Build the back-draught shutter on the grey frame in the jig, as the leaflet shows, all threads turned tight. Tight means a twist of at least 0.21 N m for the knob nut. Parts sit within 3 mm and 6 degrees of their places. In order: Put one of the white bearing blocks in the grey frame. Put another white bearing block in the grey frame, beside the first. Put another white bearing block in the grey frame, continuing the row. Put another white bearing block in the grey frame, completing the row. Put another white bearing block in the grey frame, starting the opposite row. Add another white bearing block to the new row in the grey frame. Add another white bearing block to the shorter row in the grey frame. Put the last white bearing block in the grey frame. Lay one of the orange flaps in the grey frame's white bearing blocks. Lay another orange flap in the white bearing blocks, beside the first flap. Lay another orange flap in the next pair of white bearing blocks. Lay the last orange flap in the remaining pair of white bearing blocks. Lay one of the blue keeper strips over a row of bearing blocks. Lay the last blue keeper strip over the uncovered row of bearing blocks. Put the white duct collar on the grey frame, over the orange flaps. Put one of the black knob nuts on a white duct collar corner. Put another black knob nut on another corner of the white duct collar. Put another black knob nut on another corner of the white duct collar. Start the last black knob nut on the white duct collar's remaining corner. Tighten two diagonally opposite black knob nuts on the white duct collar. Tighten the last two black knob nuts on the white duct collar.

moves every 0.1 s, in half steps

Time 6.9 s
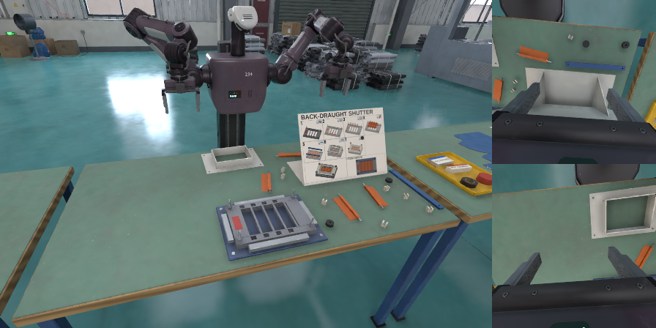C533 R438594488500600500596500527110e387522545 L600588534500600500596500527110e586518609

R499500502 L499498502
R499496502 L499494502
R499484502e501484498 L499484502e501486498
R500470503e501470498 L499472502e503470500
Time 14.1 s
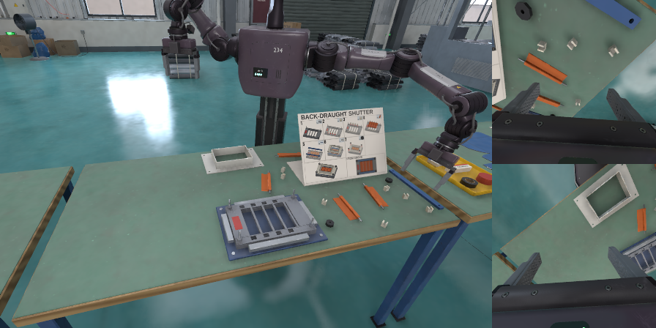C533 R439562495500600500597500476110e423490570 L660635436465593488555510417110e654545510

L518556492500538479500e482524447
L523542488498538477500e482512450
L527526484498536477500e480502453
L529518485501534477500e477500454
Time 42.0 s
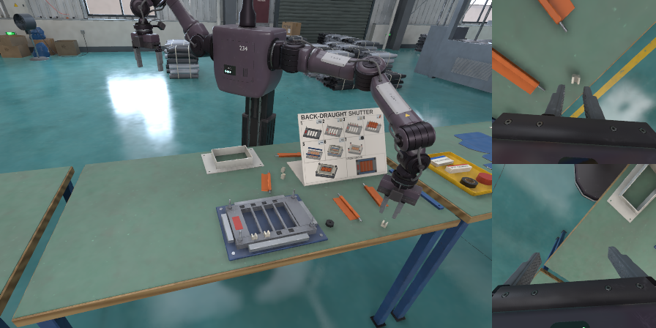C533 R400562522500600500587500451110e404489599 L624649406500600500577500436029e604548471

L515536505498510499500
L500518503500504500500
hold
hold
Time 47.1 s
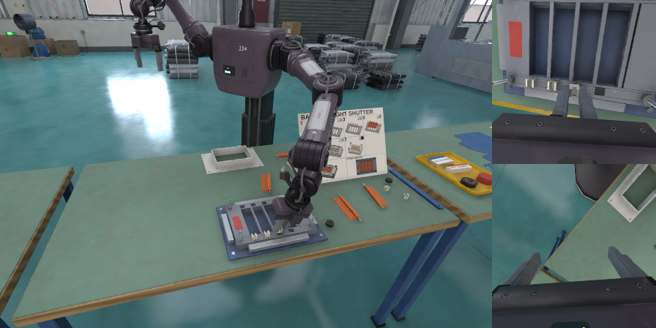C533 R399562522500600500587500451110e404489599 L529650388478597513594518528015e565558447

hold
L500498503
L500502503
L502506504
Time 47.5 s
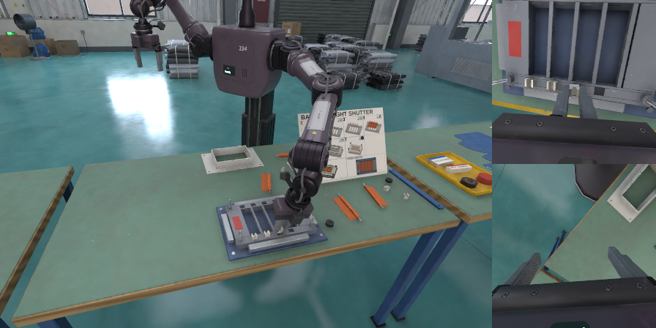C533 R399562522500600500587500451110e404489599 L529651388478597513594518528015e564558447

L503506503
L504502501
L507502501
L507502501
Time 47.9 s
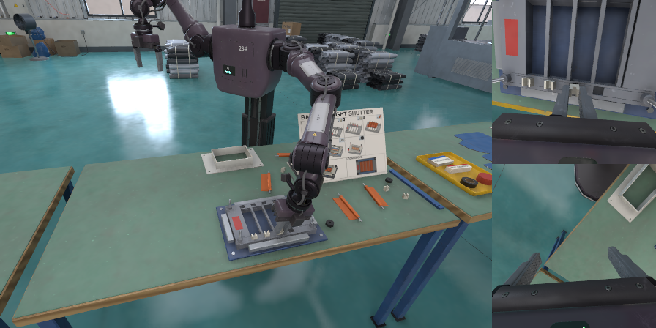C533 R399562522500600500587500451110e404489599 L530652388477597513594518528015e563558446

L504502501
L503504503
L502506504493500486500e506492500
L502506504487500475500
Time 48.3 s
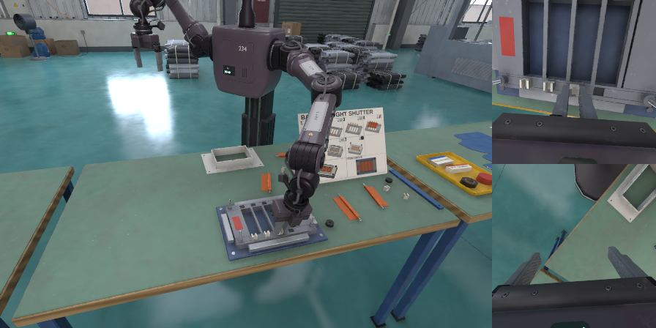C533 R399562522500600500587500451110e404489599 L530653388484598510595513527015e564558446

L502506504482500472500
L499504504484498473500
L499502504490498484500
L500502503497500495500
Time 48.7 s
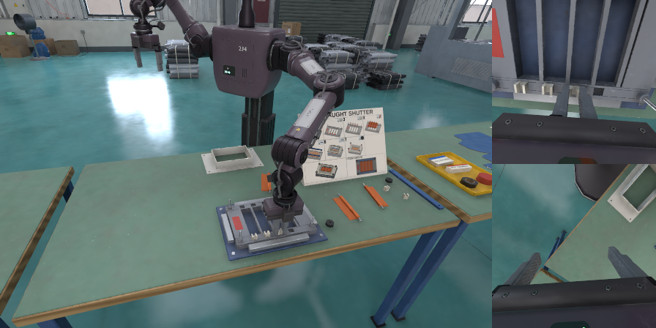C533 R399562522500600500587500451110e404489599 L530654388500600500596500528015e565556447

hold
hold
L502500504500500500514
hold
hold
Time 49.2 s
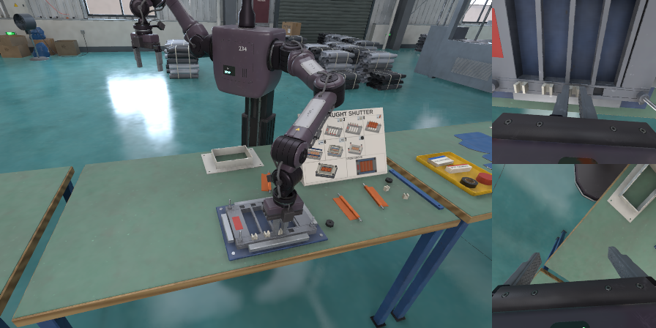C533 R399562522500600500587500451110e404489599 L530654388500600500596500527015e566556447

hold
hold
L499498502
L499494502
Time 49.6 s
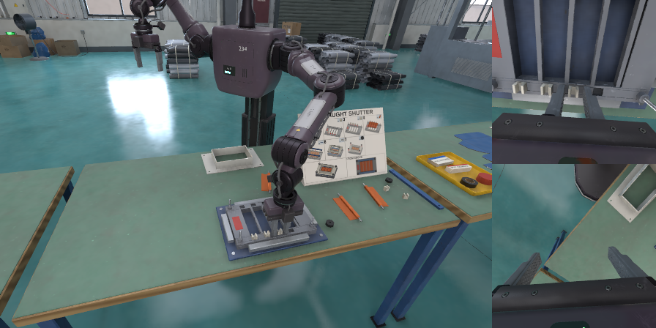C533 R399562522500600500587500451110e404489599 L530654388500600500596500527029e566557447

L500480503
L505464507
L528450519
L555444534500498500500
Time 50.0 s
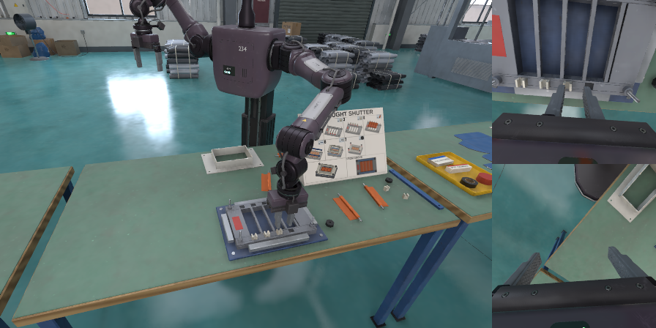C533 R399562522500600500587500451110e404489599 L534646391500600500596500528029e571553448

L577458545502496501500
L589478553502496501500
L592490556
L592494556500498500500
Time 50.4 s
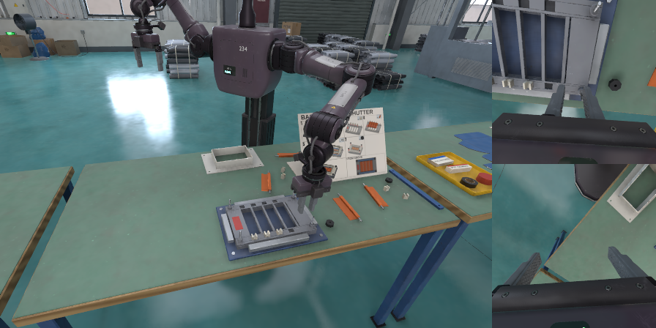C533 R400562522500600500587500451110e404489599 L554641402500600500595500530029e591550458

L592496556500496500500
L592496556
L592498556501498498500
L592498556501496498500
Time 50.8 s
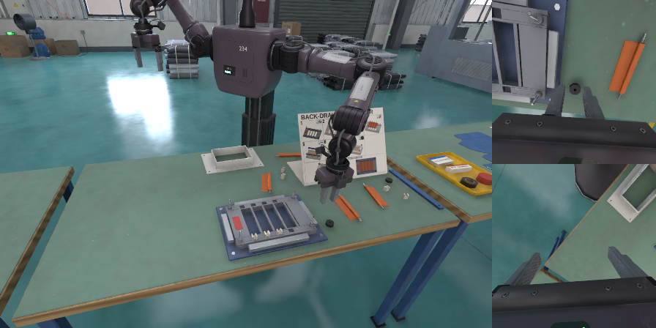C533 R399562522500600500587500451110e404489599 L574641414500600500595500532029e606547473

L592498556500496500500
L592498556
L592498556500498500500e535490567
L592500556500496500500e530496566
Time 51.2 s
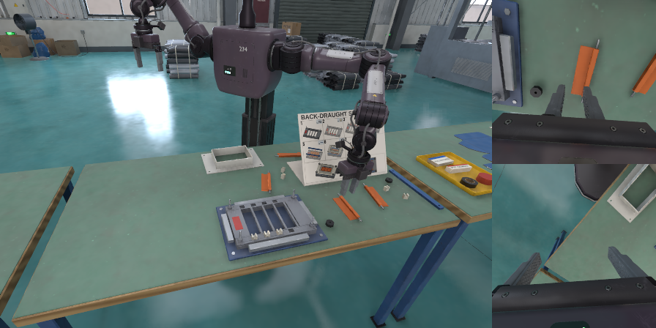C533 R399562522500600500587500451110e404489599 L595641425500600500594500534029e615544489

L592500556500496500500
L592500556
L594502557501496498500
L592500556
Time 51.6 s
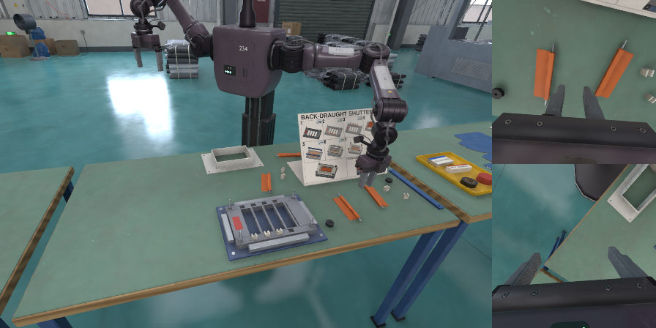C533 R399562522500600500587500451110e404489599 L616641437500600500593500537029e619541503

L592500556500496500500
L592502556e506492545
L593506554498498499500
L591512554498496499500
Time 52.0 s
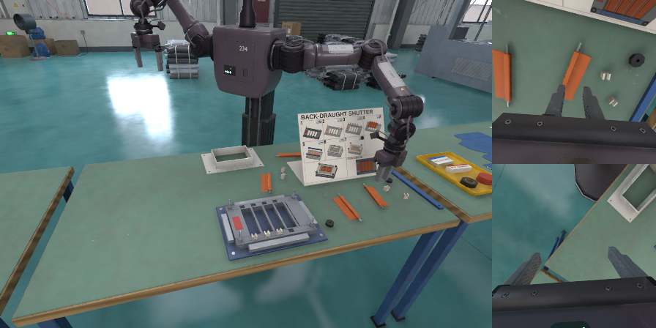C533 R399562522500600500587500451110e404489599 L637643449500600500592500539029e620539512

L583526551
L571540543500498500500
L545542528
L519534511
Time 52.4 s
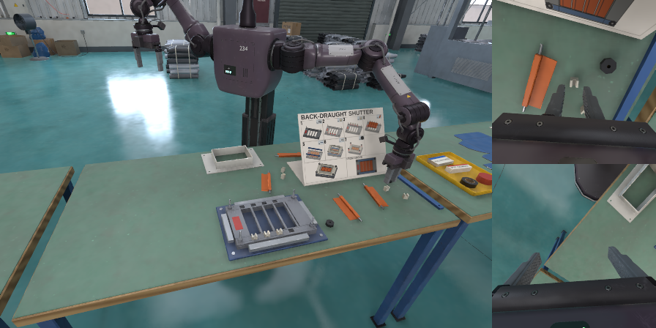C533 R400562522500600500587500451110e404489598 L650651457500600500592500540029e621540512

L505518504
hold
hold
L497498503500498500500
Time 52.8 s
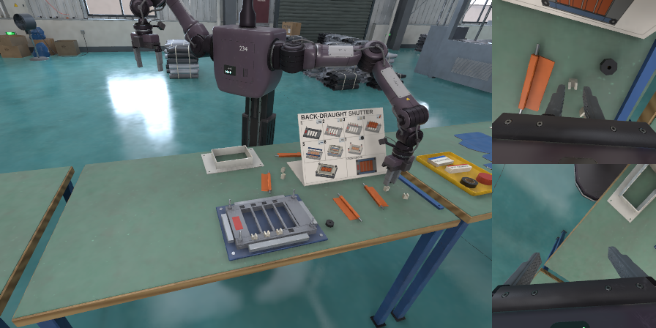C533 R399562522500600500587500451110e404489599 L650653457500600500592500540029e620541511

hold
hold
L497510500
L496522502498500499500
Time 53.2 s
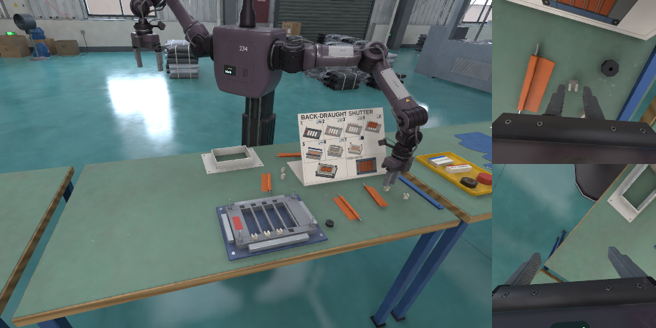C533 R399562522500600500587500451110e404489598 L650655457500600500591500541029e620541510

L497526500
L499524502
L499514502
L499504502
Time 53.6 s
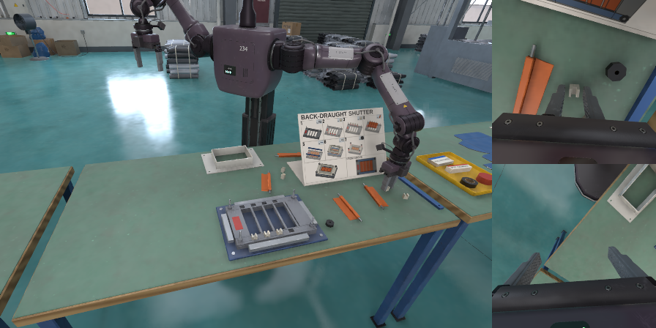C533 R399562522500600500587500451110e404489598 L649659456500600500591500541029e620543508

hold
hold
L500498503500500500471
L500498503
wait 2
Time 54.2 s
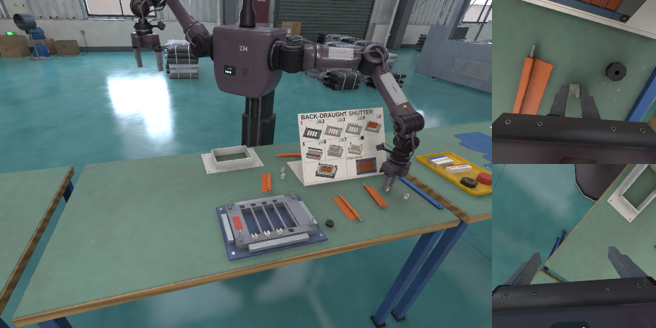C533 R399562522500600500587500451110e404489599 L649659457500600500591500541016e620543508

hold
hold
L497496503
L494482500
L487470494
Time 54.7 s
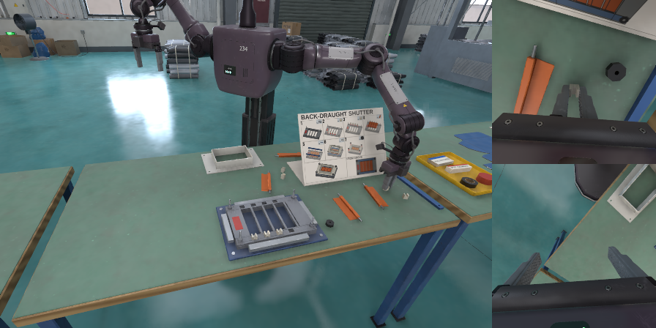C533 R399562522500600500587500451110e404489599 L649658456500600500591500541015e620542509

L460464479
L432464462e500498503
L416472451e499506492
L410482449e497506476
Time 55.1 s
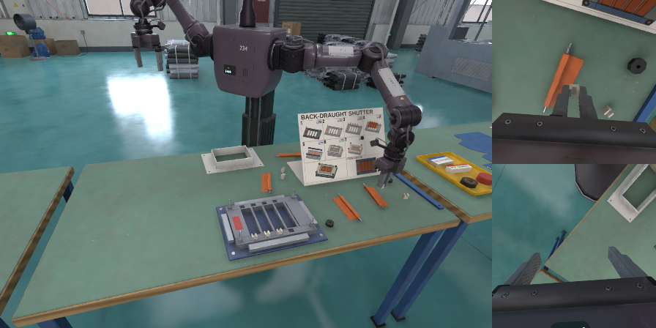C533 R399562522500600500587500451110e404489598 L636651449500600500591500541015e620542510

L408486450e496510470
L409486453
L404486455
L403486459500502503500
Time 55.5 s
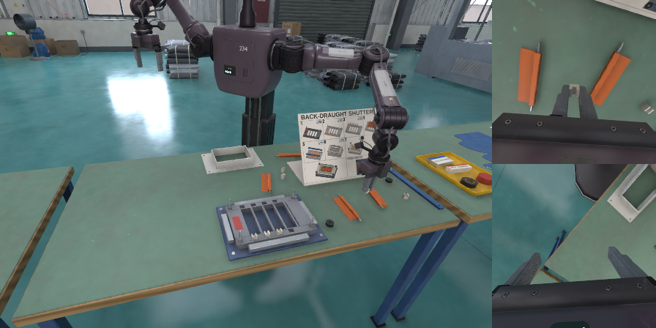C533 R399562522500600500587500451110e404489599 L616648437501600500591500541015e619543503

L402486460503502505500
L401488462505502507500
L399488463503504508500
L398490465503504508500
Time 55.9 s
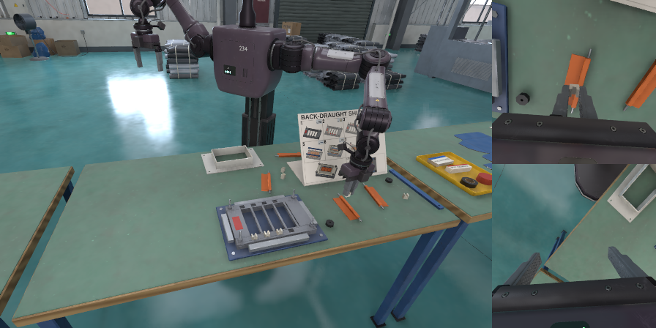C533 R399562522500600500587500451110e404489599 L594646428496600503592503539015e616545491

L401490462503504508500
L403490459505504510500
L406490453503504508500
L408490447503504508500
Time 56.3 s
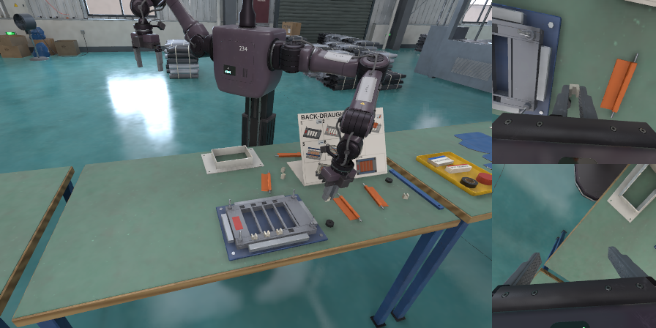C533 R399562522500600500587500451110e404489599 L572644419490599506593507536015e608547476

L413492441503504508500
L416492438502506510500e436502427
L418494432501506508500
L424496429501506508500
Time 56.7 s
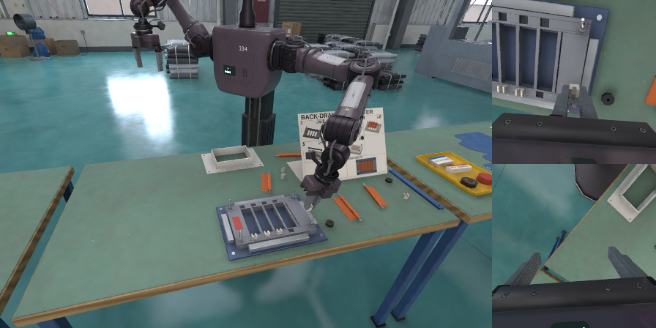C533 R399562522500600500587500451110e404489599 L553643404483598509594513533015e594548461

L429512436502508507500
L436524442502506507500
L459532465500504506500
L483530486499504504500
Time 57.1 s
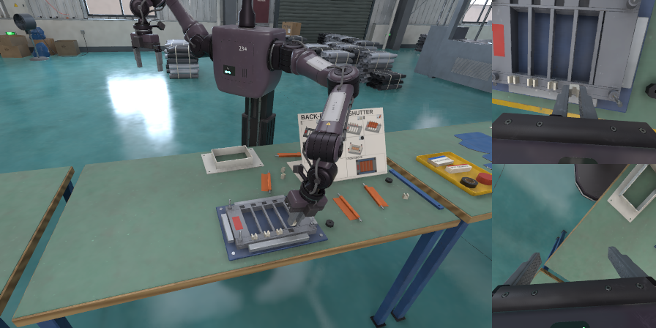C533 R399562522500600500587500451110e404489599 L540648392479597512594517529015e576552450

L498516499
hold
hold
hold
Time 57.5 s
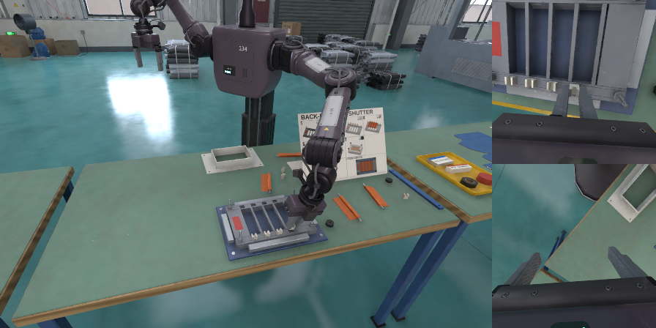C533 R400562523500600500587500451110e404489599 L540650391478597512594518528015e574553449

L500504500
L502508501
L504504501500498500500
L506500500
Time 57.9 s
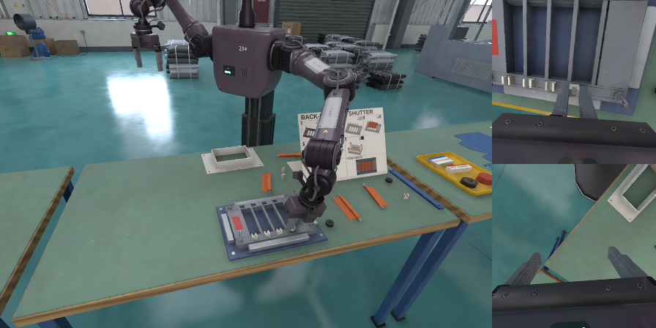C533 R399562522500600500587500451110e404489599 L540652391478597512594518528015e574554449

L506500500
L504502501
L504504501
L503506503498500496500
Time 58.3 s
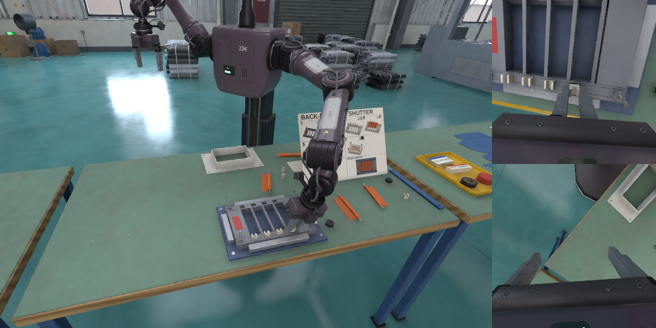C533 R399562523500600500587500451110e404489599 L540652390477597512594519529015e573554449

L502506501493500486500
L500506503486500477500
L500506503482500472500
L500504503484500473500e492490493
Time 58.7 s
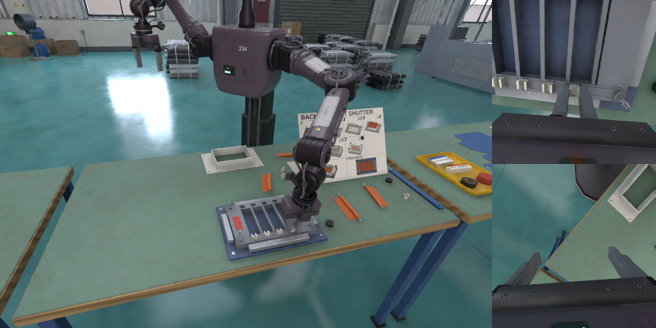C533 R399562522500600500587500451110e404489599 L540654391492600504596506527015e574553449

L500502503490500484500
L500500503497500495500
hold
hold
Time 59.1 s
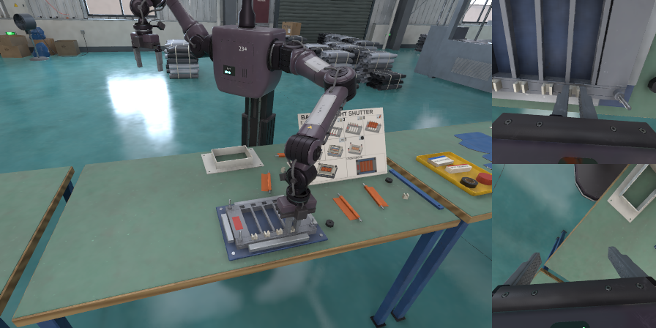C533 R399562522500600500587500451110e404489599 L540654391500600499596500527015e574552449

L500500503500500500514
hold
hold
hold
hold
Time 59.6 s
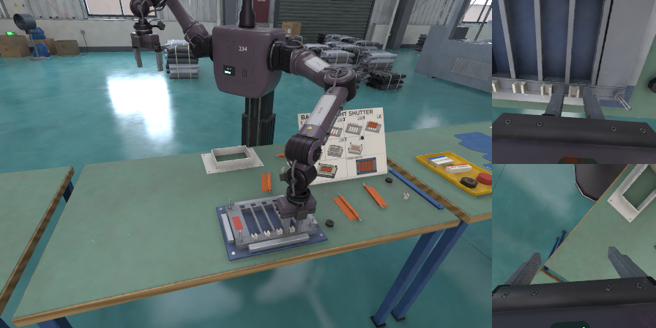C533 R399562522500600500587500451110e404489599 L540654391500600500596500527029e574552449

hold
L500488503
L500472503
L513452509500502500500
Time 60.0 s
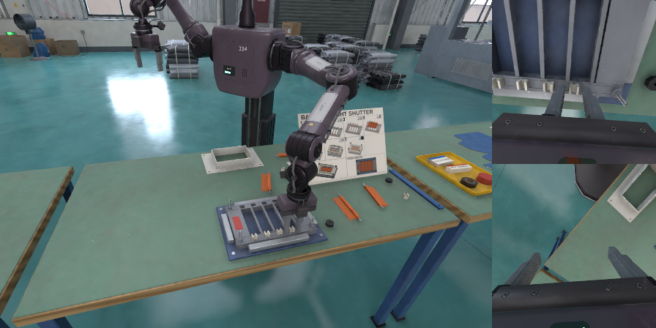C533 R399562522500600500587500451110e404489599 L540650391500600500596500527029e575551449

L534434519500506500500
L560438528500508500500
L582458539500508500500
L596476545500508500500
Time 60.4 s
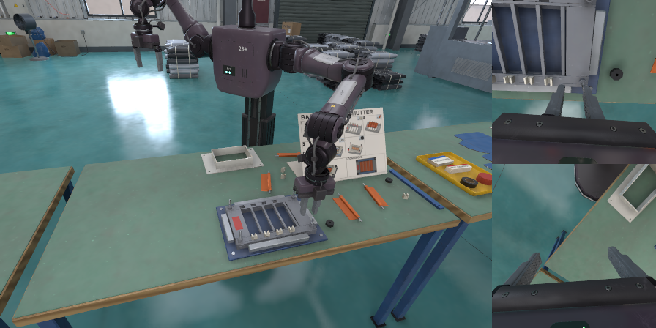C533 R399562523500600500587500451110e404489599 L555639398500600499598500521029e589546457

L598488545500510500500
L597494544501510498500
L597496544501508498500
L596496545502508501500
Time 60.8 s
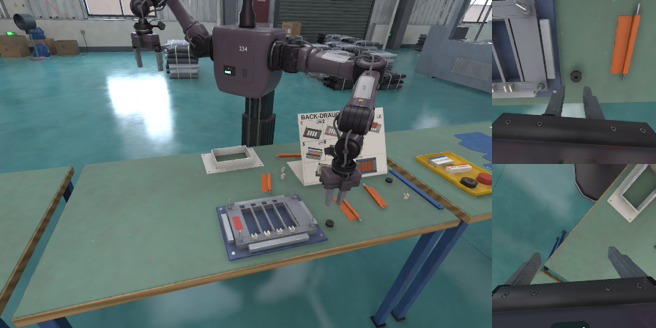C533 R399562522500600500587500451110e404489599 L577638407500600500599500515029e603546470

L597496547500508500500
L598496545500508500500
L598498545501508498500
L597500547501510498500
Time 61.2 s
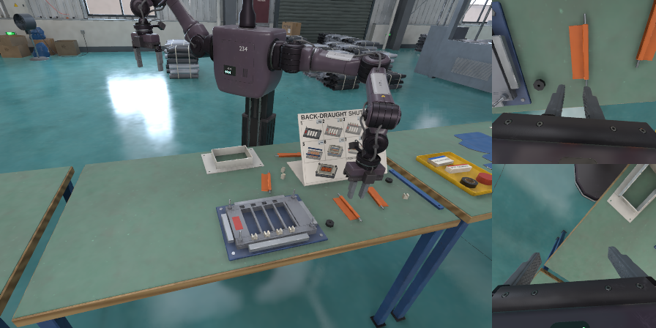C533 R400562522500600500587500451110e404489599 L599638417500600500600500508029e612546483

Re498498496 L597500544500510500500e525508553
L597500544500508500500e519504551
Re501498498 L597500547500508500500e516486540
L599500548500508500500e510476535
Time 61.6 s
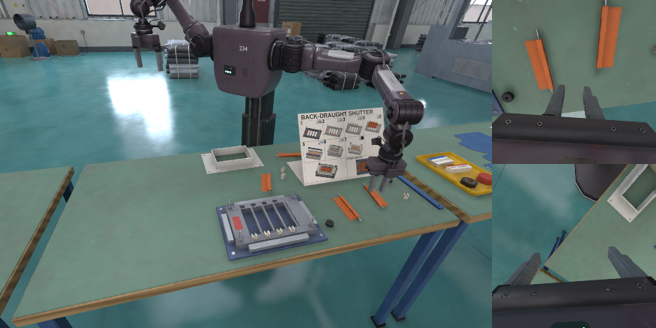C533 R399562522500600500587500451110e404489599 L621638426500600500600500501029e617545495

L598500545498508499500e506488529
L597502544498508499500e506492524
L597504544500508500500e501496511
L597508544501508498500
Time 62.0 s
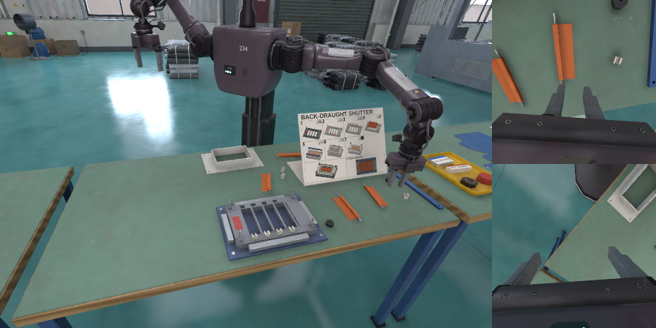C533 R399562522500600500587500451110e404489599 L643640436500600500600500495029e619543500

L597512544500508497500
L588526542498508499500
L576546537500508500500
L556550524500508500500
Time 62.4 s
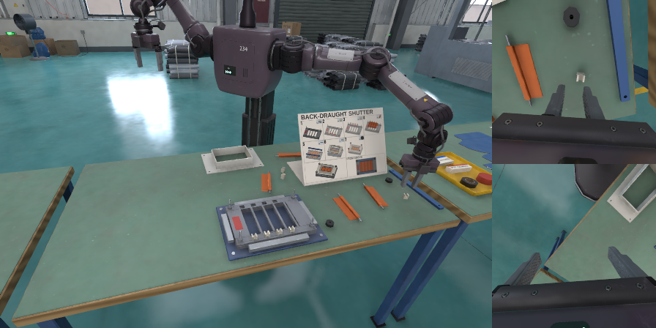C533 R399562523500600500587500451110e404489599 L661648444500600501599500488029e618544496

L529542512498506499500
L509526505
L499510504
hold
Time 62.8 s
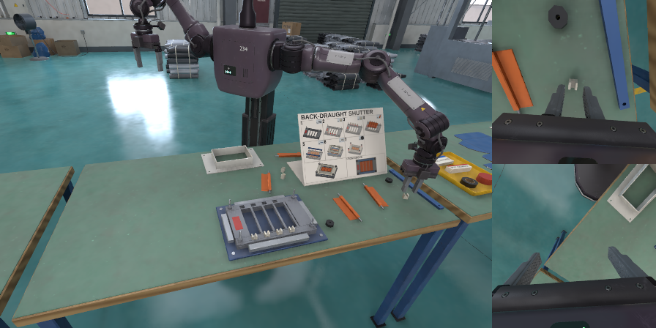C533 R399562522500600500587500451110e404489599 L663653445500600500599500486029e616546492

hold
hold
L499510502
L497522500
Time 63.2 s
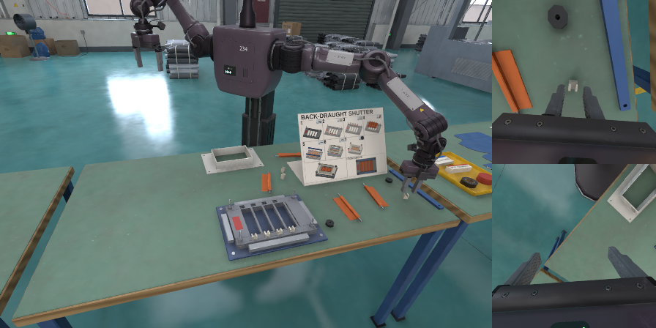C533 R399562522500600500587500451110e404489599 L663655445500600500599500487029e616546492

L496526502
L497524503
L499514504e495496485
L500502503500500500500e496496489
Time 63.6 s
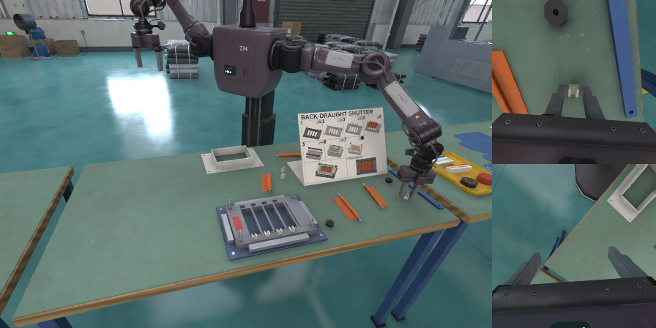C533 R399562522500600500587500451110e404489599 L663659445500600500599500486029e615547489

L497498503
hold
L500496503500500500471
hold
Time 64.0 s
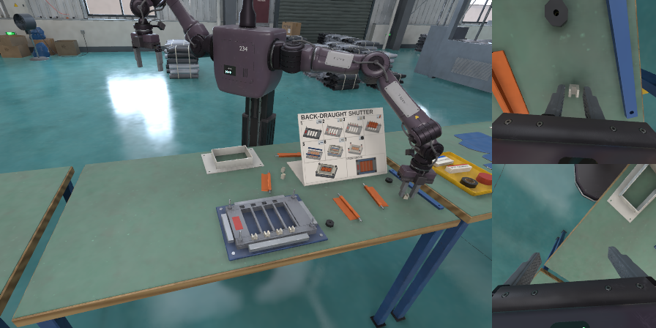C533 R399562522500600500587500451110e404489599 L663659445500600500599500486029e615547489

hold
hold
hold
hold
L497496503
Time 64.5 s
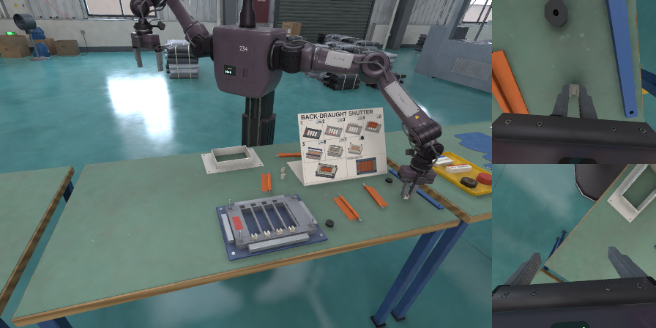C533 R399562522500600500587500451110e404489599 L663659445500600500599500486015e615547488

L497484503500504500500
L495470503500510500500
L479456500500520500500e508474525
L460444497500530500500
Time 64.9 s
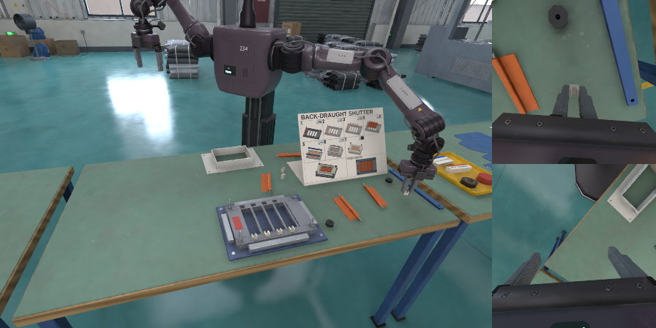C533 R400562522500600500587500451110e404489599 L660652444500600500597500475015e616544492

L443446496500534500500
L428458491499536502500
L423470489500538500500
L420478489500538500500
